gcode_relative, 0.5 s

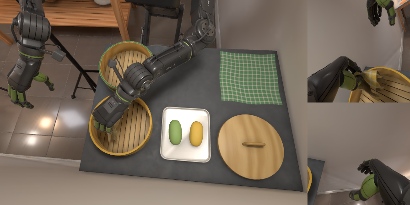R 692 -245 239, 23 -8 -97, 90 -35 25, 69, tips 15 4 125, 21 89 125, 4 89 125, -12 90 122, -27 91 108. L 717 -26 168, 26 -20 -95, -76 56 -33, 0, tips 16 -43 122, 21 -57 125, 4 -56 124, -12 -53 122, -28 -55 109. Base. Camera 803 195 742, -31 -11 -94, -22 98 -4

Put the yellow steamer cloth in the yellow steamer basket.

T1 G91 G1 X-0.1 Y1.0 Z0.3 A0.0 B0.0 C0.0 S68.9
T2 G91 G1 X-30.1 Y20.3 Z-99.8 A-3.3 B-4.0 C0.8 S0.0
